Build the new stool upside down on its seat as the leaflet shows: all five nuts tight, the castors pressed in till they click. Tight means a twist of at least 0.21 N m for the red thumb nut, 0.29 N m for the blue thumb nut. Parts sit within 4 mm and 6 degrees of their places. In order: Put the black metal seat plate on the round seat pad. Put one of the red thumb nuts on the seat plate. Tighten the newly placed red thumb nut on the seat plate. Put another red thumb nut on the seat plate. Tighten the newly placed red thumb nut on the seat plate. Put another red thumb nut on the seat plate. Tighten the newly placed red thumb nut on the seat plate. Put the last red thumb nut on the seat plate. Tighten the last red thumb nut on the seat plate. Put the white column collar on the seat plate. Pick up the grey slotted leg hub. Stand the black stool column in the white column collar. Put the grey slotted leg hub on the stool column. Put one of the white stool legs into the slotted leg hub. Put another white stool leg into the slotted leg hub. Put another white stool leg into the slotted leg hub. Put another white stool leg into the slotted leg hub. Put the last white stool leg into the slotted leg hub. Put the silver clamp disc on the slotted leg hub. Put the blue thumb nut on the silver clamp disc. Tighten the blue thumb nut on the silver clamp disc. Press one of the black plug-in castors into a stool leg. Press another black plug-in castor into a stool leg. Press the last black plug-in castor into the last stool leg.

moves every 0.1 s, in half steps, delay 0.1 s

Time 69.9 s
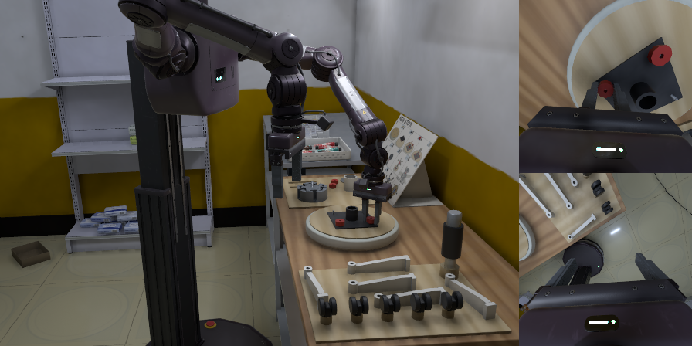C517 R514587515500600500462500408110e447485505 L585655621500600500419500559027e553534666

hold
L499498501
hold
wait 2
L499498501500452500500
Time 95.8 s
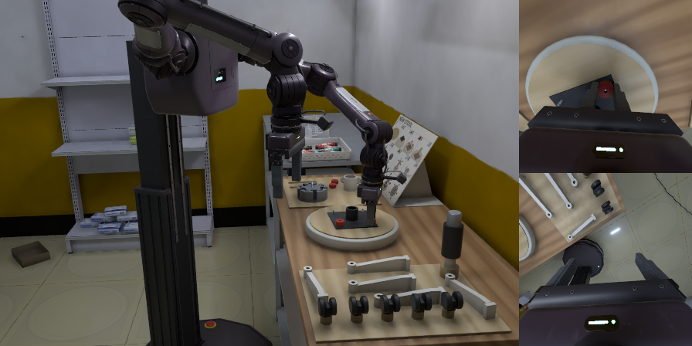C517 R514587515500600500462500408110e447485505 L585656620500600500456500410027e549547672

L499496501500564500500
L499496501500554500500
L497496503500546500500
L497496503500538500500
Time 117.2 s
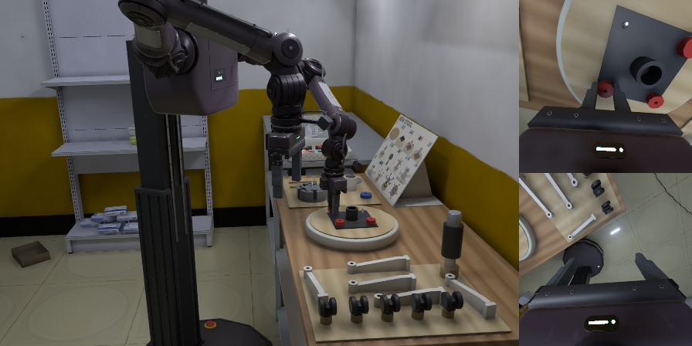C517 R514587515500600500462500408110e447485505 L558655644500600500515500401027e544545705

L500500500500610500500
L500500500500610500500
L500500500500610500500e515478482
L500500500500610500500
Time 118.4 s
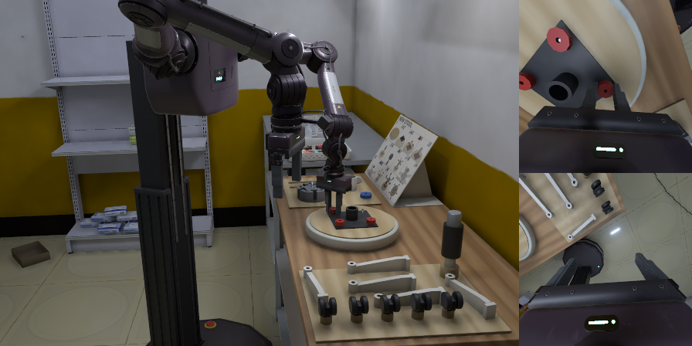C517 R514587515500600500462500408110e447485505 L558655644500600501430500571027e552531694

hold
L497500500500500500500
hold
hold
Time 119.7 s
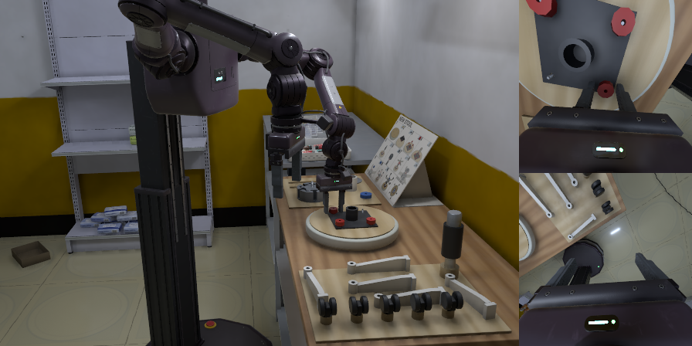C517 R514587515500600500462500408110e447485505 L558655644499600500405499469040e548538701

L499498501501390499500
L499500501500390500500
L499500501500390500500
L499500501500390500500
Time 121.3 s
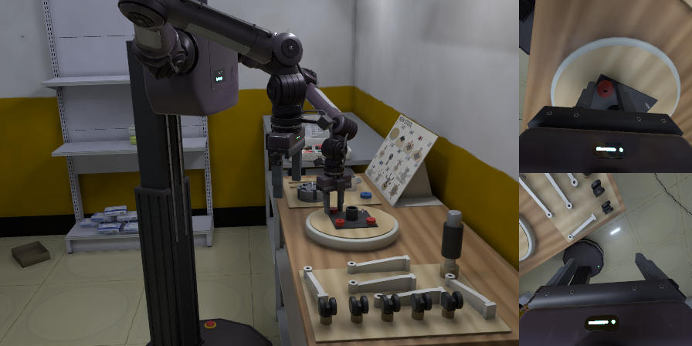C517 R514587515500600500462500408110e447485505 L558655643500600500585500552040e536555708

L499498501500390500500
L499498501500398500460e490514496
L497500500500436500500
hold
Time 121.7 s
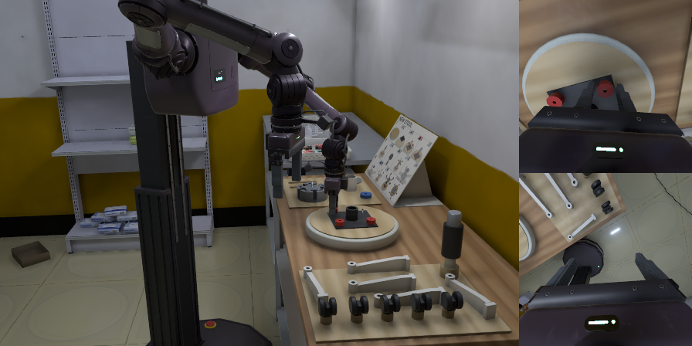C517 R514587515500600500462500408110e447485505 L558655644500600500520500598040e533559709

hold
L499498501500500500500
hold
hold
hold
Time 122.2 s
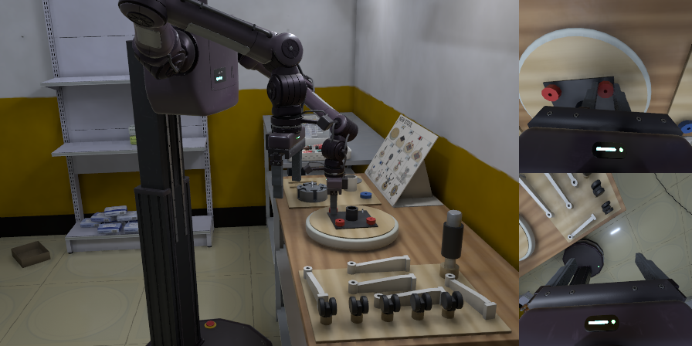C517 R514587515500600500462500408110e447485505 L558655644500600500510500599027e533559709

L499498501499546499500
L499498501499594499500
L499498501500610500500
L499498501500610500500
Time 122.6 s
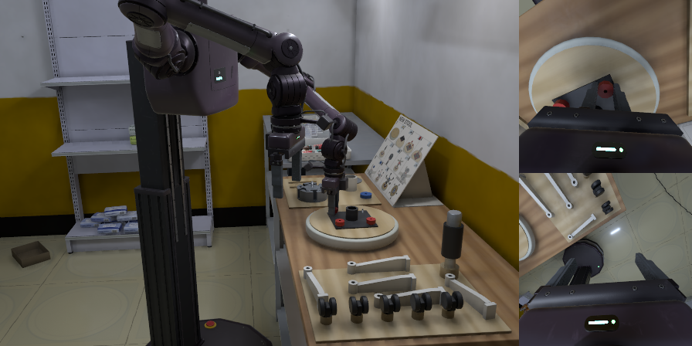C517 R514587515500600500462500408110e447485505 L558655644500600500553500585027e534558709

L499498501500610500500e520478494
L499498501500610500500
L499498501500610500500
L499498501500610500500
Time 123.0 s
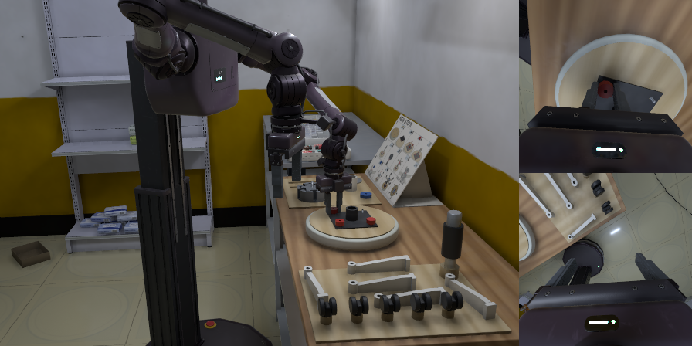C517 R514587515500600500462500408110e447485505 L558655644500600500599500517027e538554708

L499498501500610500500
L499498501500610500500
L499498501500610500500e518478487
L499498501500610500500
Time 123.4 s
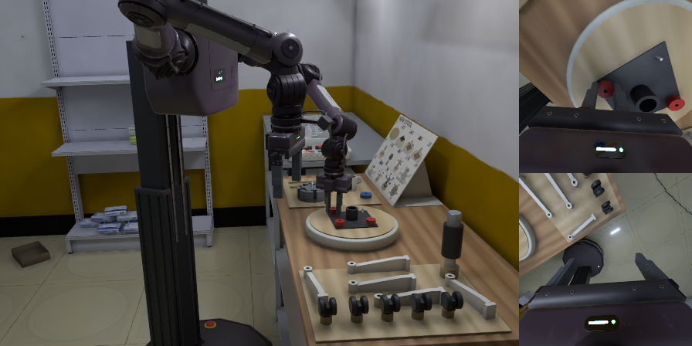C517 R514587515500600500462500408110e447485505 L558655644500600500578500437027e540550707

L499498501500610500500
L499498501500612500500
L499498501500610500500
L499498501500610500500
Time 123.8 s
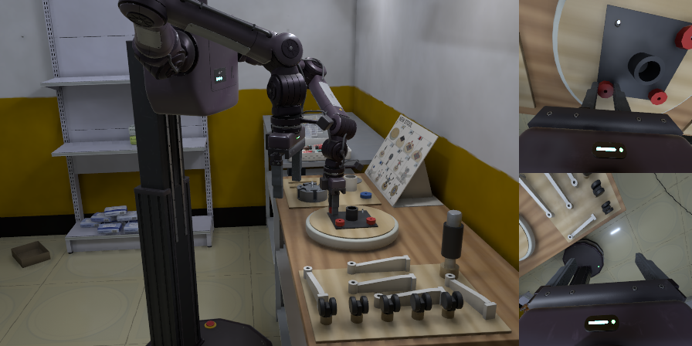C517 R514587515500600500462500408110e447485505 L558655644500600500505500400027e544546705

L499498501500610500500e517476483
L499498501500610500500
L499498501500610500500
L499498501500610500500
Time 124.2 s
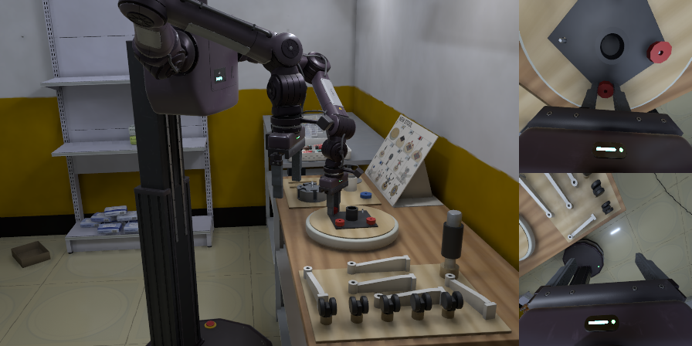C517 R514587515500600500462500408110e447485505 L558655644500600500428500430027e547541702

L499498501500610500500
L499498501500612500500
L499498501500610500500e515474476
L499498501500610500500
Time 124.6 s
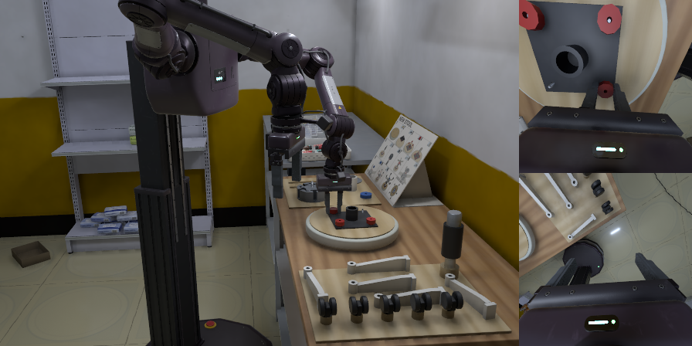C517 R514587515500600500462500408110e447485505 L558655644500600500400500508027e549537699

L499498501500610500500
L499498501500602500513
L499498501500564500500
L499498501500522500500
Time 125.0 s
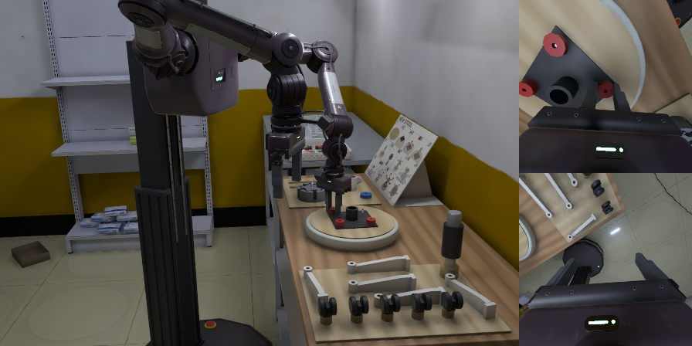C517 R514587515500600500462500408110e447485505 L558655644500600500434500575027e552531694

hold
hold
hold
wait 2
L499500501500454500500
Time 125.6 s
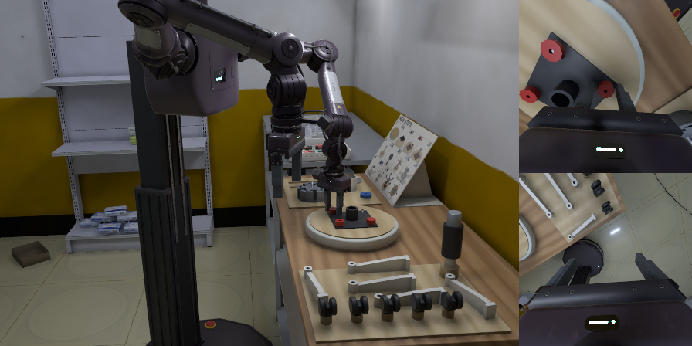C517 R514587515500600500462500408110e447485505 L558655643500600500437500577040e552530694

L499500501500406500500
L500500503500390500500
L499498501500390500500
L499498501500390500500e490520513
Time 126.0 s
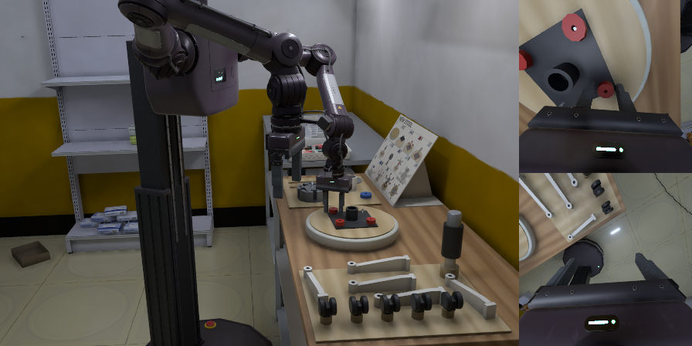C517 R514587515500600500462500408110e447485505 L558655644500600500405500532040e550534697

L499500501499390499500
L499500501499390499500
L499498501500390500500
L500498500500390500500
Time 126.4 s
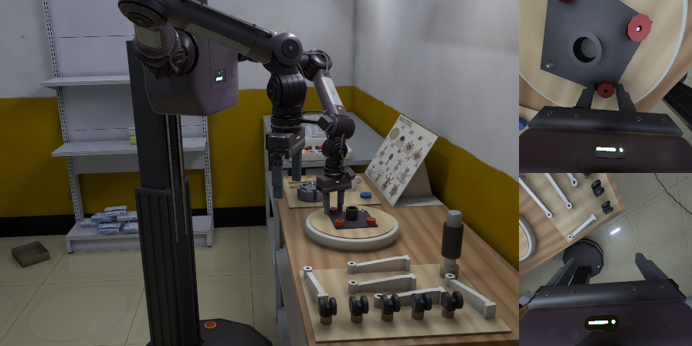C517 R514587515500600500462500408110e447485505 L558655644500600500413500450040e548539702

L499500501500390500500
L497500500500390500500e490518504
L499498501500390500500
L499498501500390500500
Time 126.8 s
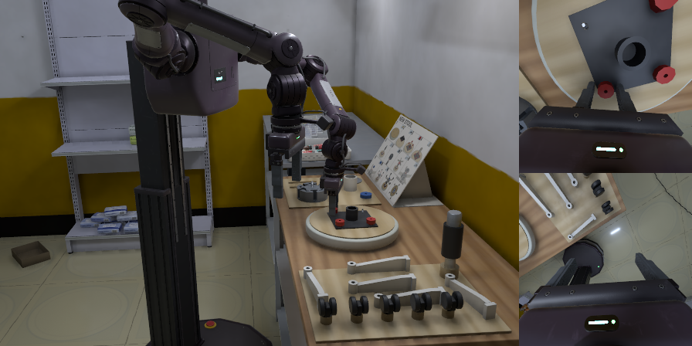C517 R514587515500600500462500408110e447485505 L558655644500600500480500402040e545544704

L499500501500390500500
L499500501500390500500
L499500501500390500500
L497498500500390500500e492516500
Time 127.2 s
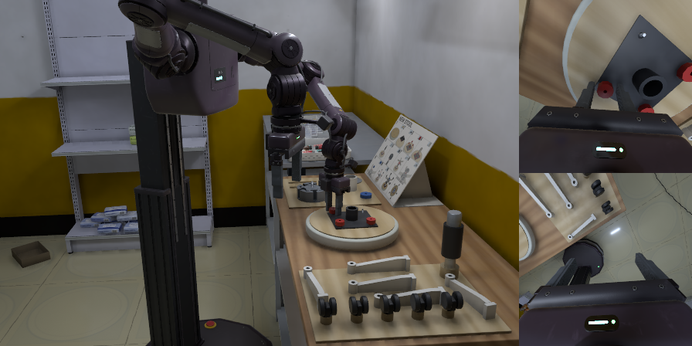C517 R514587515500600500462500408110e447485505 L558655644500600500560500420040e541548706

L499498501500390500500
L500498500500390500500
L499500501500390500500
L497500500500390500500
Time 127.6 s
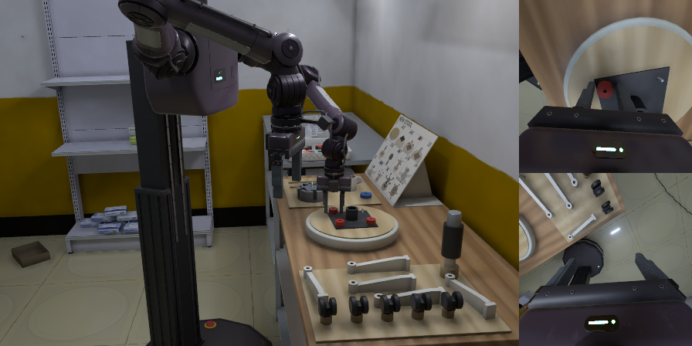C517 R514587515500600500462500408110e447485505 L559655644500600500600500492040e539552708

L497500503500390500500e490516499
L499498501500390500500
L499498501500390500500
L497500500500390500500
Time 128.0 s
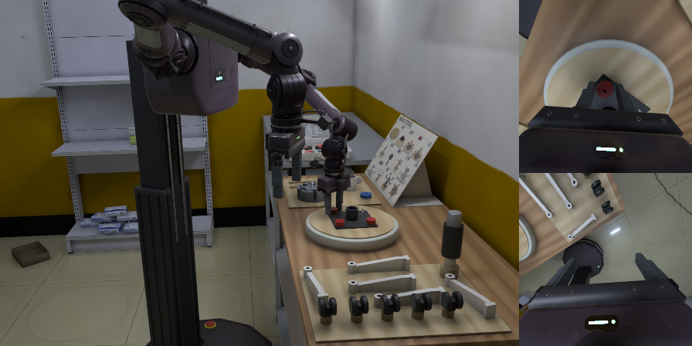C517 R514587515500600500462500408110e447485505 L559655644500600500572500569040e535556708

L499500501500398500460
L499498501500436500500
hold
hold
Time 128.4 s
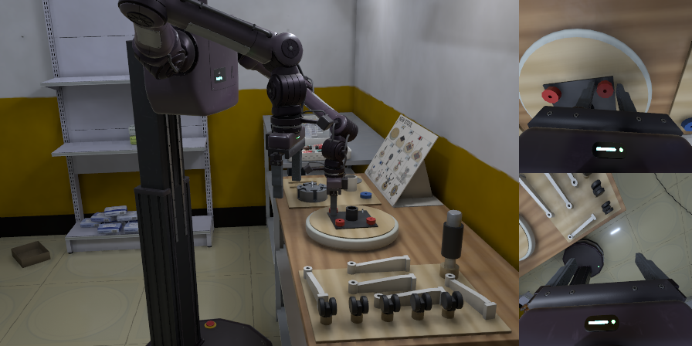C517 R514587515500600500462500408110e447485505 L558655644500600500511500599040e532560709

L499500501500500500500
hold
hold
hold
L499500501499548501500
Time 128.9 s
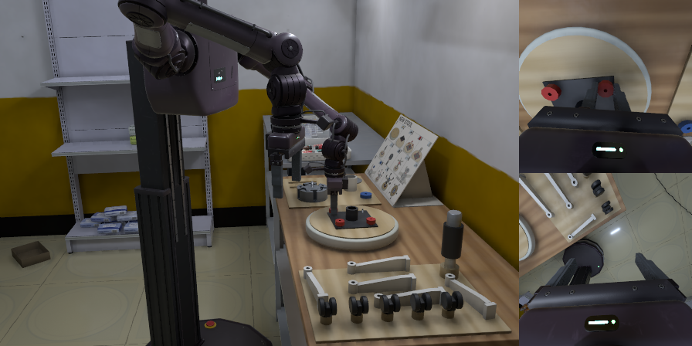C517 R514587515500600500462500408110e447485505 L558655644500600500510500600027e532560708

L497500500499594501500e518480496
L496500501499608501500
L497500503499610501500
L497500503499612501500
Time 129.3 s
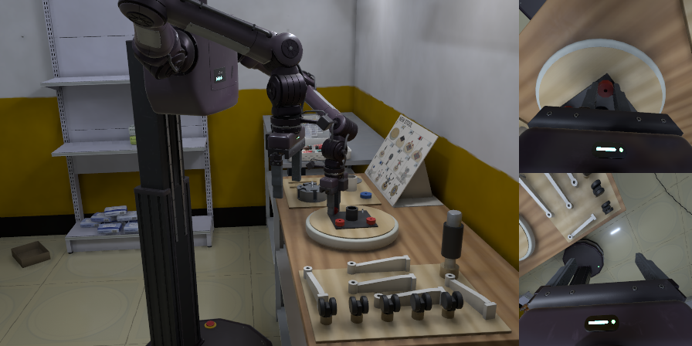C517 R514587515500600500462500408110e447485505 L558655643500600500569500572027e535557708

L497500503500610500500
L497500503500610500500
L497500503500610500500e520480489
L500500503500610500500
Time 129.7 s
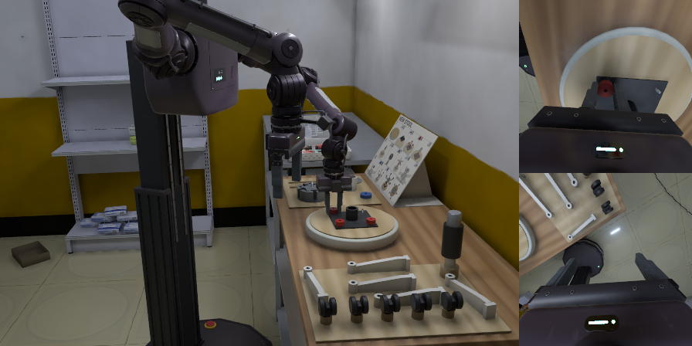C517 R514587515500600500462500408110e447485505 L558655643500600500600500496027e538553708

L500500503500610500500
L500500503500612500500
L500500503500612500500
L500500503500610500500
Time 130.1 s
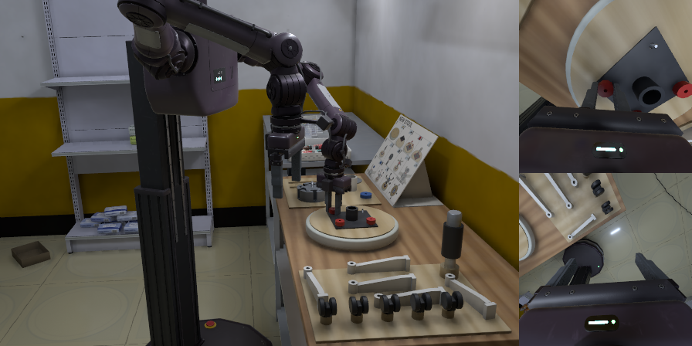C517 R514587515500600500462500408110e447485505 L558655643500600500563500422027e541549706

L500500503500610500500e518478484
L501500501500610500500
L501500501500610500500
L501500501500610500500
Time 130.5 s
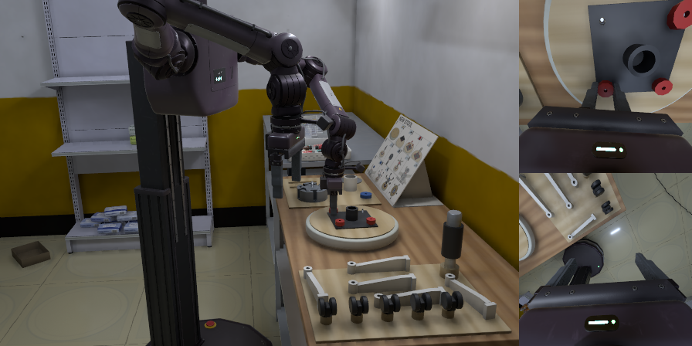C517 R514587515500600500462500408110e447485505 L558655644500600500483500401027e544544704

L501500501500610500500
L500500500500610500500e514478483
L500500500500610500500
L500500500500610500500
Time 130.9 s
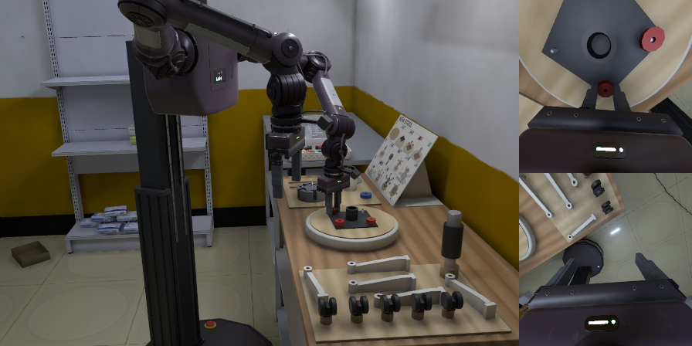C517 R514587515500600500462500408110e447485505 L558655644500600501415500447027e547540702

L500500500500610500500
L500500500500610500500e515474476
L499500499500610500500
L499500499500610500500
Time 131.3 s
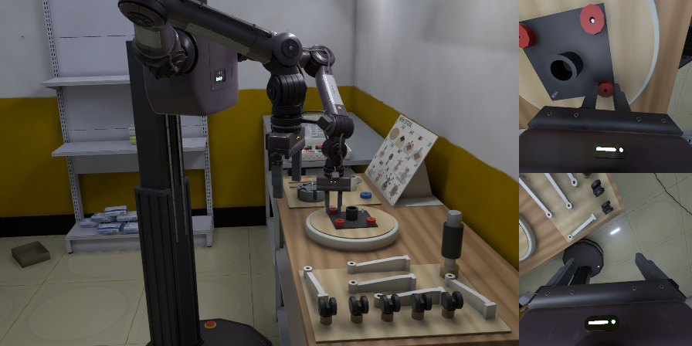C517 R514587515500600500462500408110e447485505 L558655644500600500404500528027e550535698

L499500499500604500513
L497500500500564500500
L497500500500522500500
hold
